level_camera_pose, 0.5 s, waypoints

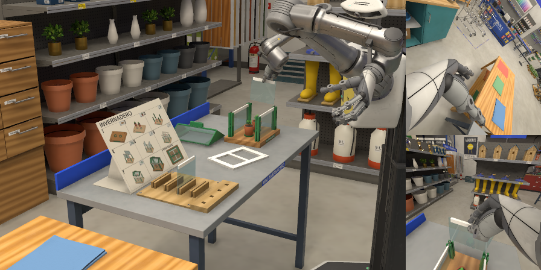R 302 592 2581, -39 84 39, 50 -17 85, 0, tips 18 45 131, 24 60 134, 7 60 133, -11 46 60. L 358 398 1459, -93 36 3, -13 -43 89, 104, tips 9 10 133, 25 -112 135, 6 -113 135, -11 -113 131. Base. Camera 865, 0 32 95, 100 1 0
R576648895461584539550483585000t500500500i500500500m500500500r500500500 L590599615407536503487457589104t500500500i500500500m500500500r500500500 B500500500

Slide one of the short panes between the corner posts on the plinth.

R575651895462584538552485584000t501543471i496474486m498477484
